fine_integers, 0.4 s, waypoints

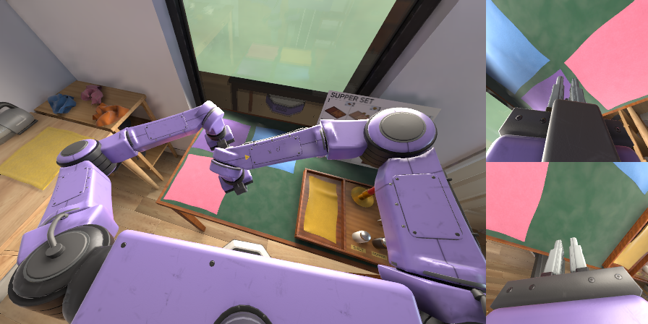R 345 58 132, 9 -15 -98, 49 -85 18, 15. L 500 149 131, 9 -15 -98, -49 85 -18, 15. Base. Head 10 58. Camera 118 13 689, 52 9 -85, 17 -99 0
34485,5799,13195,28670,7722,634,1501,49984,14939,13149,-8019,29754,-2677,1500,0,0,0,1720,10115

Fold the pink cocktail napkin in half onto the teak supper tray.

34518,5639,13188,28679,7723,644,1501,50017,14765,13139,-8016,29754,-2656,1499,0,0,962,1709,10115
